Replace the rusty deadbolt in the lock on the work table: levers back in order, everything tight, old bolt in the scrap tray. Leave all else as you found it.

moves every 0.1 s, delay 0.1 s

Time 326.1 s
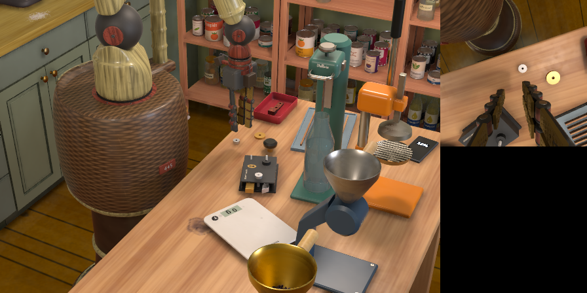C533 R511761691500600499556501583031e466599696

R495530515501458501500
R498524507501462500500
R498513502501476499500
R498504500500490499500
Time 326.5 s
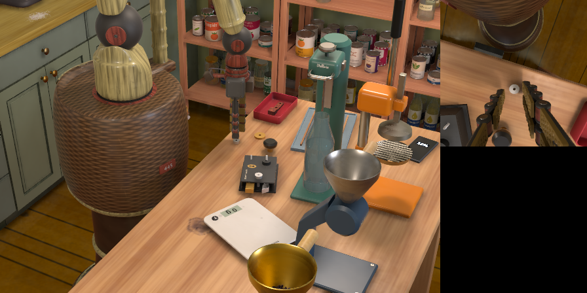C533 R510772696499600499503501600031e475605698

hold
hold
R500504501
R500510500
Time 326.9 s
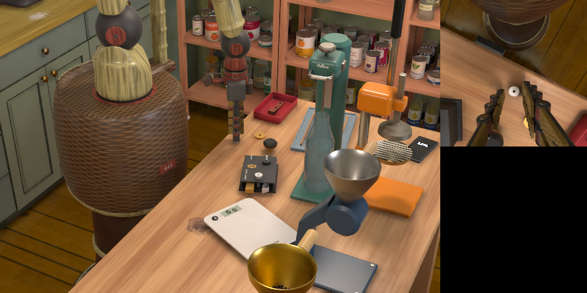C533 R510773696500600499499501600031e475605698

R499512500
R499509500
R498504500
R498500500
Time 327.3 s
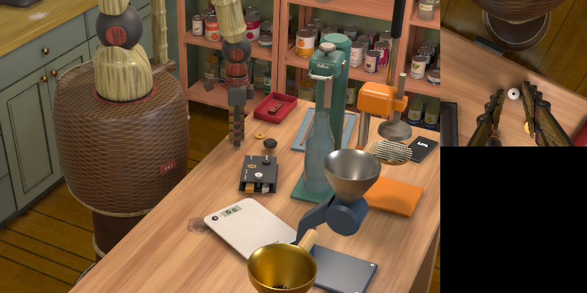C533 R510778696500600499499501600031e479608698

hold
R499498500500500500480
hold
hold
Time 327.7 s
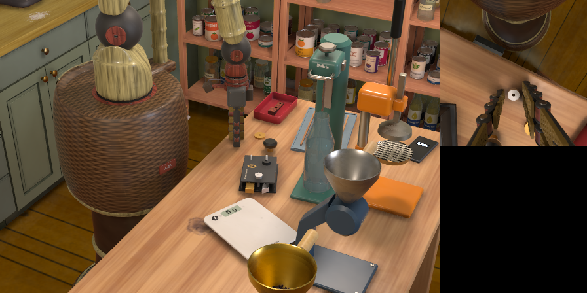C533 R510778696500600499499501600031e479608698

hold
hold
hold
hold
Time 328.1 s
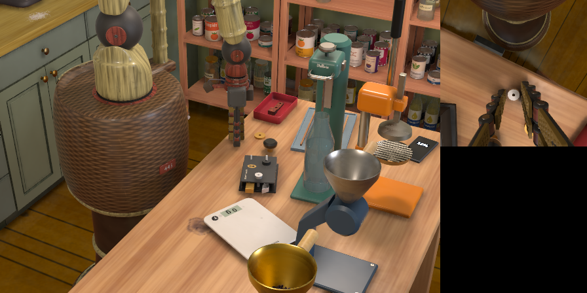C533 R510778696500600499499501600020e479608698

hold
hold
hold
R499499500500500500504
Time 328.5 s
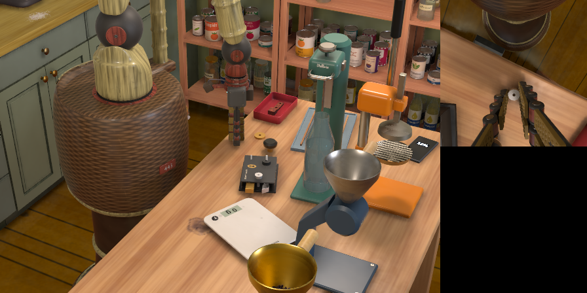C533 R510778696500600499499501600018e479608698

hold
hold
hold
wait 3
R499494500
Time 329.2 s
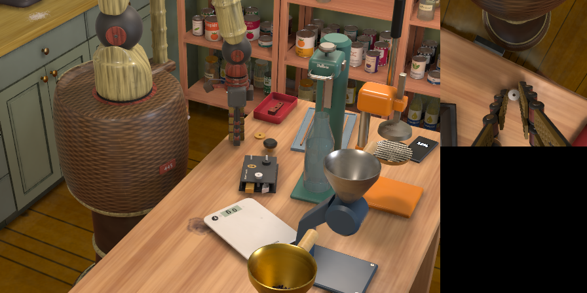C533 R510778696500600499499501600018e479608698

R499488500500499500500
R499480499500490500500
R499475497500479500500
R500471492500468500500
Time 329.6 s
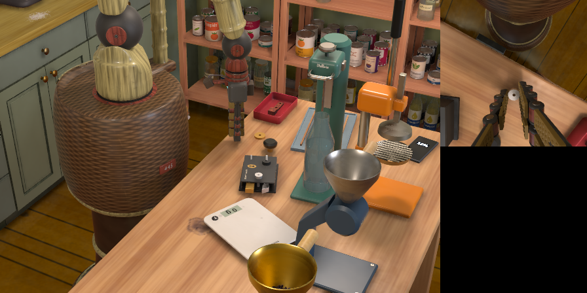C533 R510771696500600499485501599018e474604698

R502471487500462500500
R505475480500456500500
R507480474499453500500
R507488470499450500500
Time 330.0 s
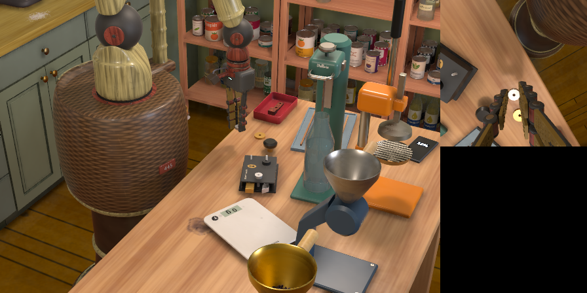C533 R512761688501600500433500574018e466598694

R508493468499447500500
R507497469499445500500
R507499471498445500500
R506500474498447499500
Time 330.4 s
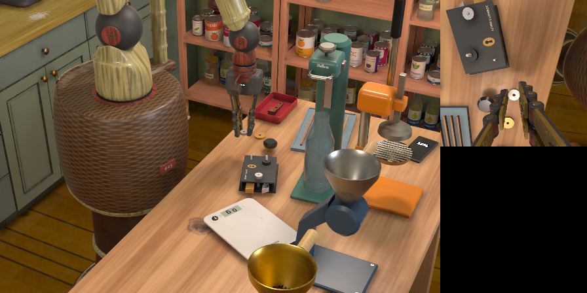C533 R516760676500600501400500508018e467598689

R505500476499449500500
R504501478499452500500
R504502481499455500500
R503503484499458499500
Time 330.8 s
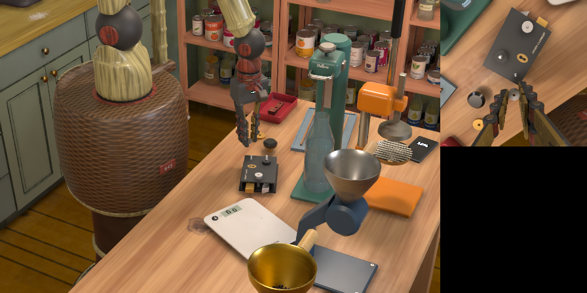C533 R518761667500600501418500443018e470600684

R503504487499462499500
R501507491499476500500
R500509495
R500505497
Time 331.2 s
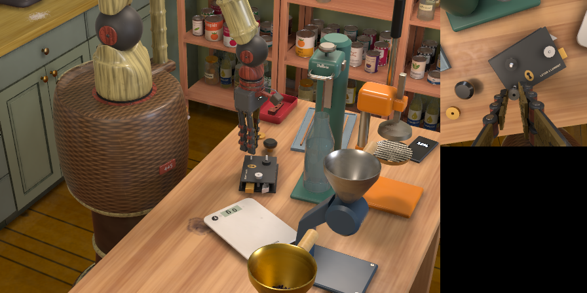C533 R519764663500600500443500418018e473602681

R499501499
hold
hold
hold
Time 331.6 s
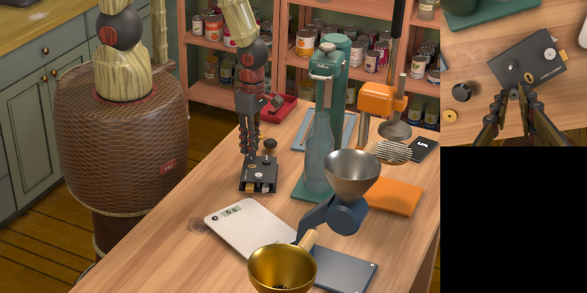C533 R519765663500600500443500418018e474603681

R499500500
R499502500
R498504500
R498504500
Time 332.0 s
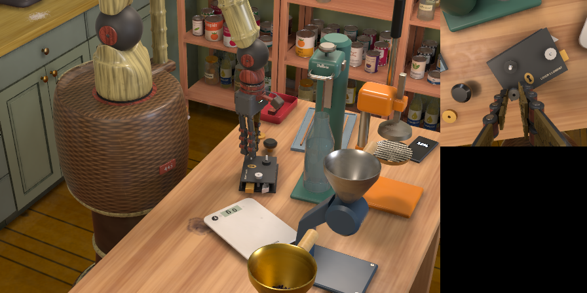C533 R519766663500600500442500418018e475603681

R498504500
R499503500
R499503500
R499503500
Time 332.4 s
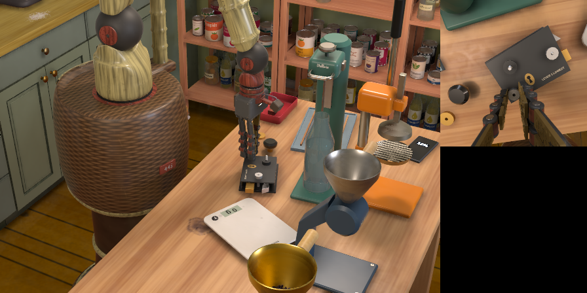C533 R519768663500600500442500418018e476605680

hold
hold
hold
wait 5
R499499500500523499500
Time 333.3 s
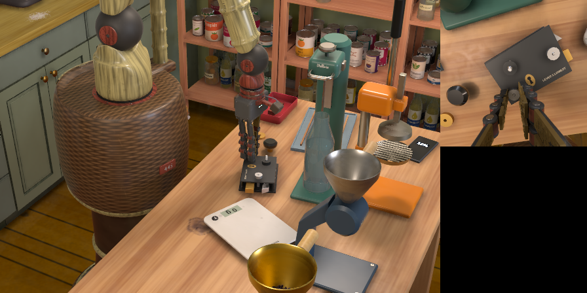C533 R519769663500600500442500418018e477605680

R499499500501546499500
R499499500501558499500
R499500500501557500500
R499500500500544500500
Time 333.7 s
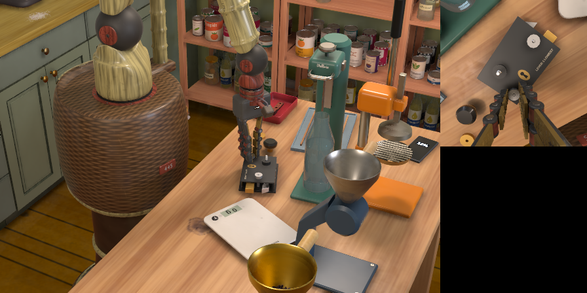C533 R519769663501600500406501466018e477605680

R498500500500530500500
R498500500500521500500
R498500500500520500500
R498500500500520500500
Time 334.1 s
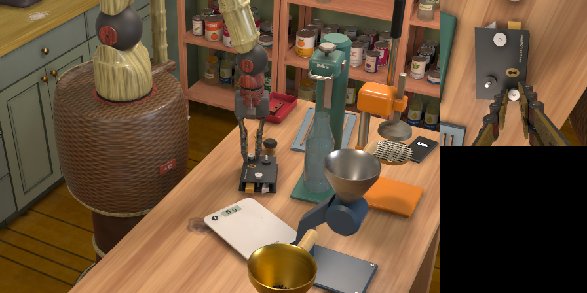C533 R519769663500600500400500508018e477605680

R498500501500522500500
R498500501501535499500
R498500501501549499500
R498500500501557500500
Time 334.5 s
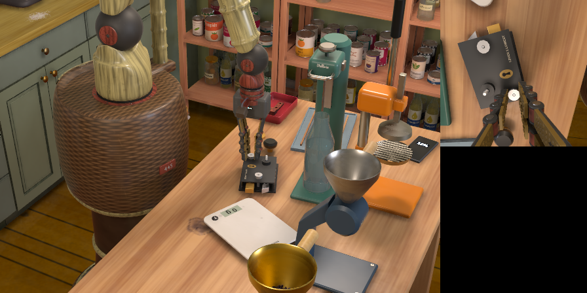C533 R519769662501600500412501548018e477605680

R498500501500556500500
R498500501500544500500
R498500501500530500500
R498500500501522500500
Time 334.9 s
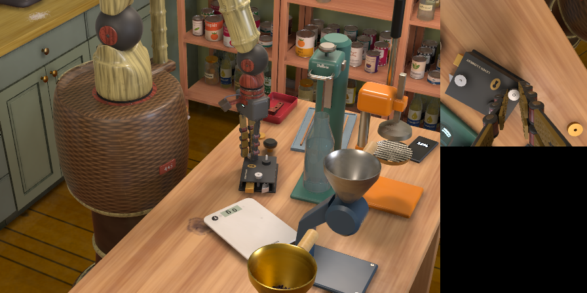C533 R519769663500600499463501593018e477605680

R498500500501520500500
R498500501500520500500
R498500501500522500500
R498500501500535499500
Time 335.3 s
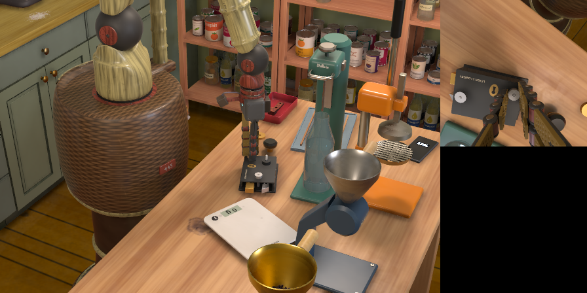C533 R519769663500600499491501600018e477605680

R498500500500549499500
R498500500500557500500
R499500500501559500500
R499500500501560499500
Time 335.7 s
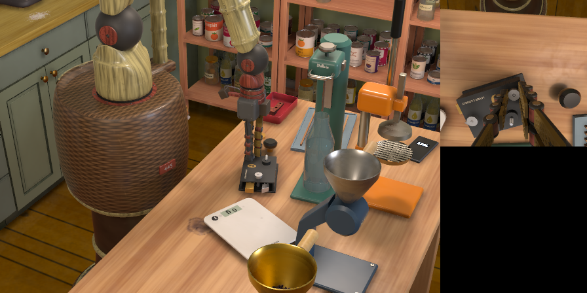C533 R519769663499600499556501583018e477605680

R499500500501560499500
R499500500500559499500
R499500500500559499500
R499500500500559499500
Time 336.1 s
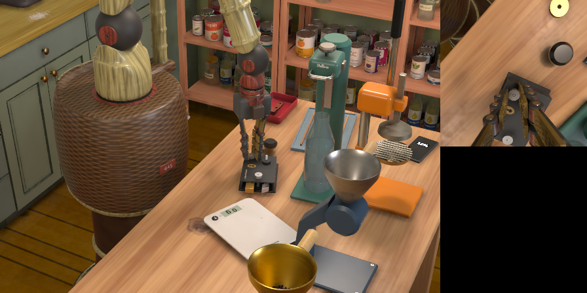C533 R519769663499600500599501514018e477606680

R499500500501560499500
R499500500500560499500
R499500500500557499500
R499500500500544500500
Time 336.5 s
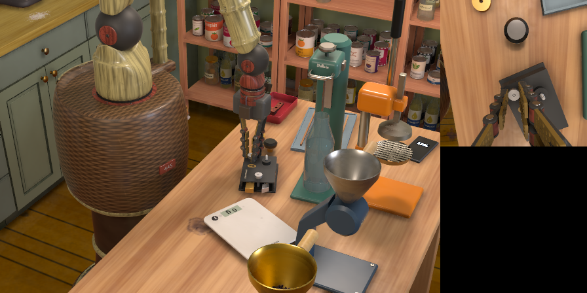C533 R519769663499600500577501436018e477606680

R499500500500530499500
R499500500500522499500
R499500500500520500500
R499500499500519500500
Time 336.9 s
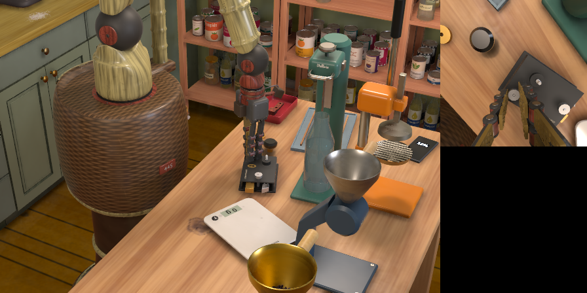C533 R519769663500600500543500410018e477606680

R499500499500522500500
R499499499500535499500
R498499500500545499500
R498499500500534499500
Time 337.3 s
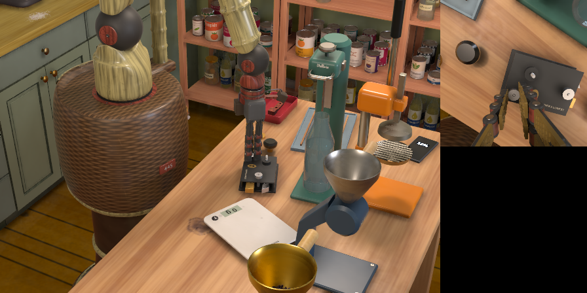C533 R519769663500600500503500400018e477606680

R498499500500515500500
hold
hold
R498499500500500500511
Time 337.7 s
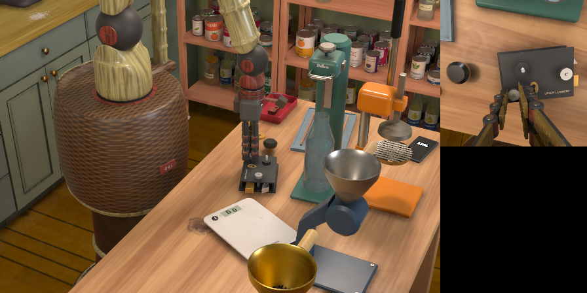C533 R519769663500600500481500402018e477605680

hold
hold
hold
hold
hold
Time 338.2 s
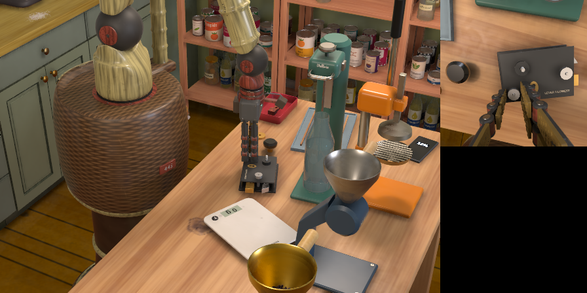C533 R519769663500600500481500402029e477606680

R500499500500496500500
R499499500500477500500
R499498500500455500500
R498498500500443500500
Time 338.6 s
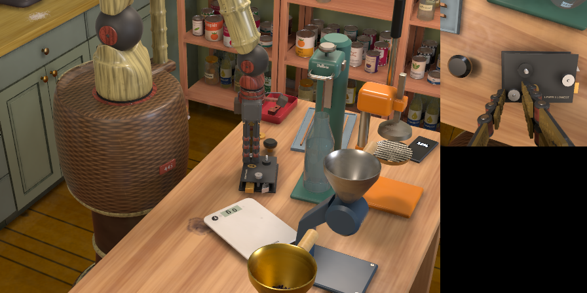C533 R519769663500600500512500401029e477606680

R499498500500441500500
R499499500500441500500
R499498500500440500500
R498498499500440500500
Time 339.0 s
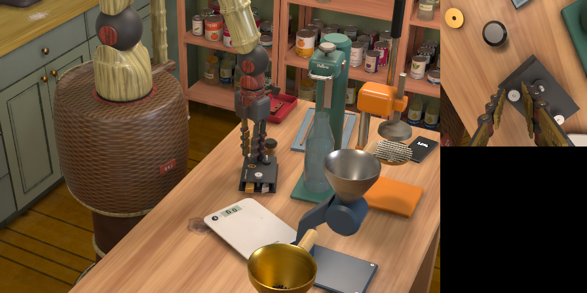C533 R519769663499600500582501443029e477606680

R498498499500441500500
R498499500499441500500
R499499500499441500500
R499498500500440500500
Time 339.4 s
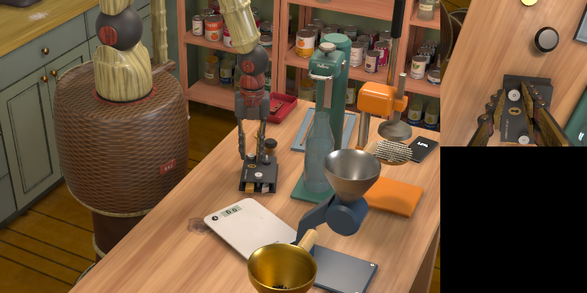C533 R519769663499600499598501522029e477606680

R499498500500440500500
R498498500500441500500
R499498500500441500500
R499498500499441500500
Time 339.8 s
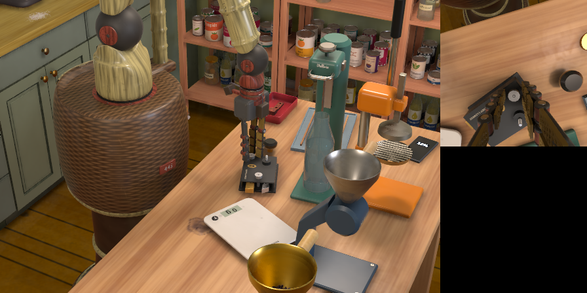C533 R519769663500600500549500587029e477605680

R499498500499440500500
R499498500500440500500
R499498499500441500500
R499499499499441500500
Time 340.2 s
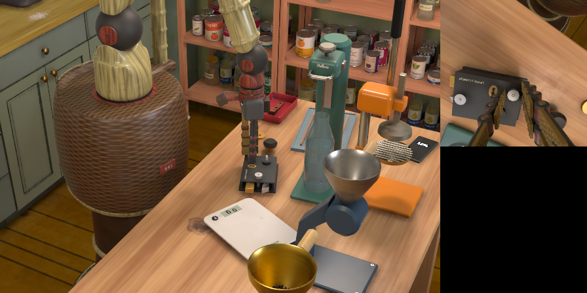C533 R519769663500600500468500595029e477605680

R499499500499441500500
R499498501500440500500
R498498500500440500500
R498498500500441500500
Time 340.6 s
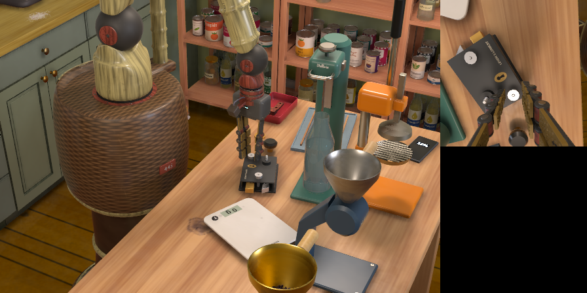C533 R519769663500600500408500539029e477605680

R498498500499441500500
R499498500499440500500
R499499500500440500500
R499499500500441500500
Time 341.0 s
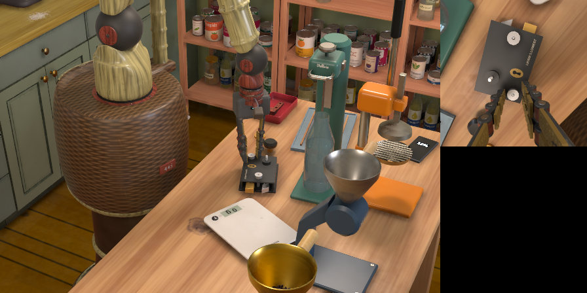C533 R519769663500600500409500458029e477605680

R499498500500445500500
R499498500500464500500
R499498500500485500500
hold
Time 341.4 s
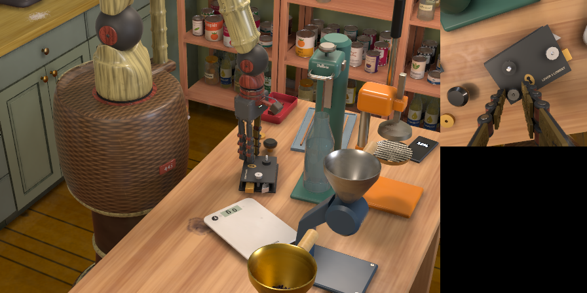C533 R519769663500600501443501418029e477605680

R498498500500500500482
hold
hold
R499499500
hold
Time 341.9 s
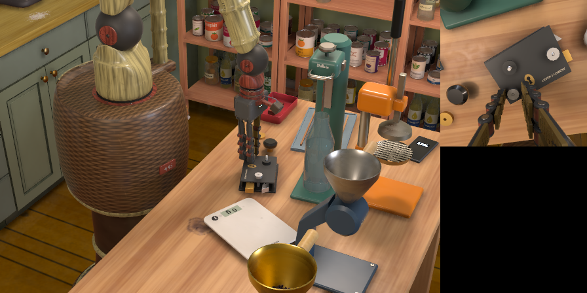C533 R519769663500600501443500418022e477605680

hold
hold
hold
R499499500500504499504
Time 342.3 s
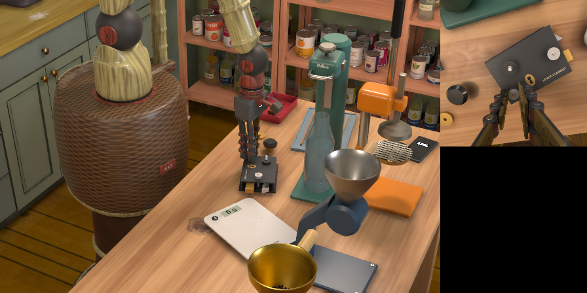C533 R519769663500600501443501418018e477605680

R499499500500523499500
R499499500500544500500
R499500500500557500500
R499500500500559500500
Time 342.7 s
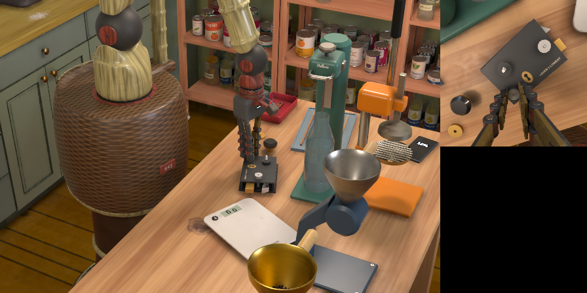C533 R519769663500600500415500447018e477605680

R499500500500559499500
R498500500501560499500
R498500500501560499500
R498500500501560500500
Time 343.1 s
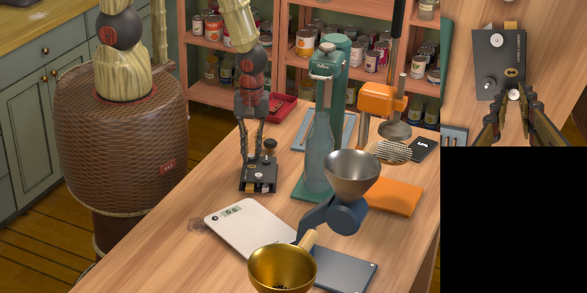C533 R519769663501600500404501528018e477605680

R498500500500559500500
R498500500500559500500
R498500500501560500500
R498500500501560499500
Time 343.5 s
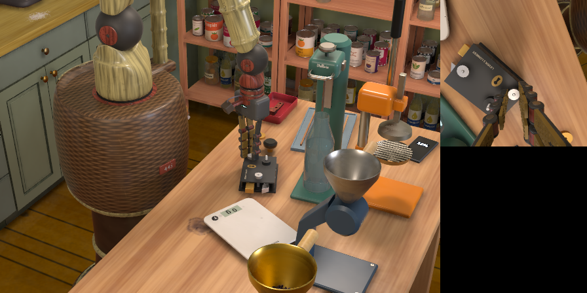C533 R519769662500600499456501590018e477605680

R498500501501560499500
R498500501500559500500
R498500501501559500500
R498500501501560500500
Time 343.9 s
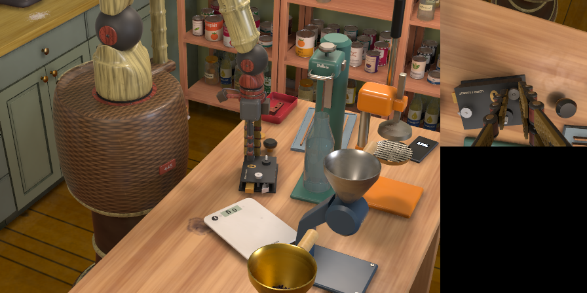C533 R519769662500600499537501593018e477605680

R498500501501560500500
R498500501501560499500
R498500501500559499500
R498500501500559500500
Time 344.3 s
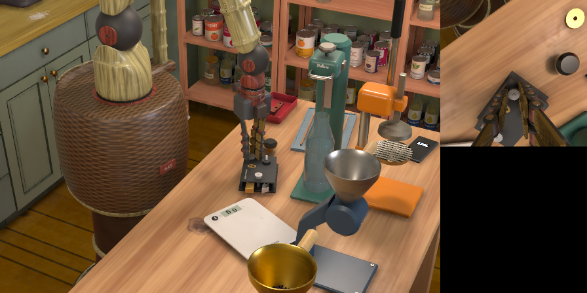C533 R519769662500600500594501534018e477605680

R498500501501560500500
R498500500501558499500
R498500500500544499500
R499500500500530500500
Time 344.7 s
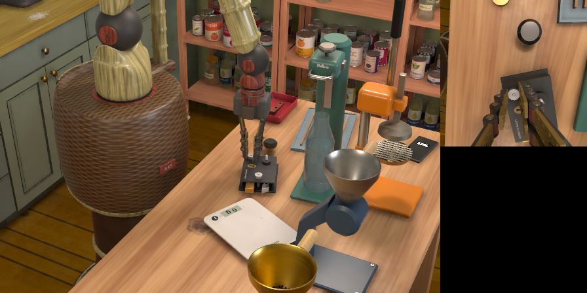C533 R519769663499600500590501456018e477605680

R499500500500522500500
R499500500500520500500
R499500500500519500500
R499500500500522499500
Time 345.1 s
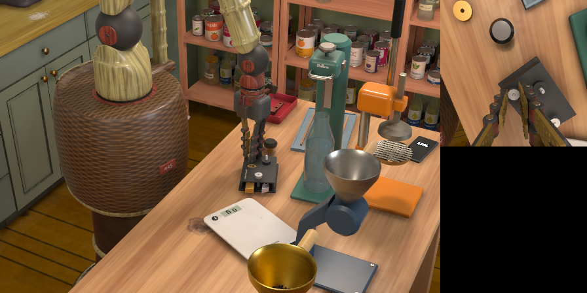C533 R519769663499600500571501430018e477605680

R499500500500535499500
R499500500500549500500
R499500499500557500500
R499500499500556499500
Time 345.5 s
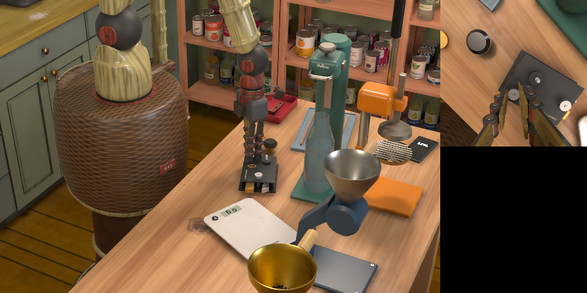C533 R519769663499600500524501403018e477605680

R499500499500537499500
hold
R498500500500502500500
hold
